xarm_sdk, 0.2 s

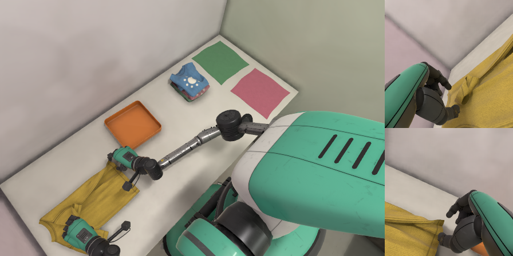R 516 196 68, 36 31 -88, 92 1 38, 20, tips 15 23 124, 15 71 125, 6 43 73, -10 41 66, -21 39 60. L 430 434 55, 52 23 -82, -84 -6 -55, 20, tips 15 -22 124, 15 -71 126, 7 -43 75, -10 -40 66, -21 -39 60. Base. Camera 139 252 992, 26 -39 -88, -72 -69 10
right.set_servo_cartesian([516.2, 196.4, 67.9, 156.6, -16.8, 97.5])
right.set_gripper_position(173)
right.move_thumb(15.2, 22.6, 124.1)
right.move_index(15.3, 71.1, 125.4)
right.move_middle(6.4, 43.1, 73.3)
right.move_ring(-10.4, 40.6, 66.2)
right.move_little(-21.3, 39.0, 59.6)
left.set_servo_cartesian([430.2, 434.1, 55.1, -146.3, 9.3, -80.1])
left.set_gripper_position(175)
left.move_thumb(14.9, -22.5, 124.2)
left.move_index(15.0, -71.1, 125.6)
left.move_middle(6.7, -43.5, 74.5)
left.move_ring(-9.8, -40.0, 65.8)
left.move_little(-21.4, -39.3, 59.7)
base.move(0.0, 0.0, 0.0)

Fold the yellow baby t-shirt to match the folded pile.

right.set_servo_cartesian([507.7, 186.6, 79.3, 159.1, -17.6, 96.7])
right.set_gripper_position(175)
right.move_thumb(15.3, 22.5, 124.1)
right.move_index(15.0, 71.3, 125.3)
right.move_middle(6.4, 43.2, 74.4)
right.move_little(-21.0, 39.1, 59.7)
left.set_servo_cartesian([419.8, 433.1, 56.4, -148.4, 9.2, -80.4])
left.move_thumb(15.0, -22.1, 124.5)
left.move_index(15.2, -71.1, 125.2)
left.move_middle(6.6, -43.6, 74.7)
left.move_ring(-9.8, -39.9, 65.8)
left.move_little(-20.8, -39.5, 59.1)
base.move(0.2, 0.0, 0.0)
